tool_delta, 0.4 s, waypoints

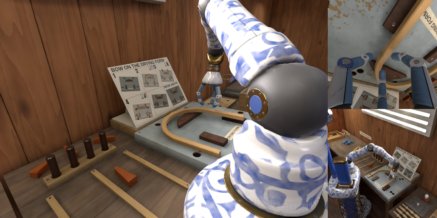R 204 303 806, -10 99 -11, -56 -15 -81, 49, tips 0 -33 147, 28 16 147, -29 16 146. Base. Camera 414, -2 37 93, 100 6 0

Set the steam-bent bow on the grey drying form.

R493515497506502498499t500501500i500500500m500500500 B500500500
